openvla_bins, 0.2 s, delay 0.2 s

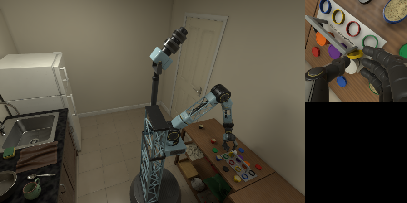R 797 482 1520, 21 95 21, -77 3 63, 25, tips 0 -26 176, 30 23 178, 0 23 178, -30 23 178. Base. Camera 1261, 7 -85 -53

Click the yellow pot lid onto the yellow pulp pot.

124 126 128 138 151 122 30 128 132 128 128 127 128 128 126 128 128 126 128 128 128 128
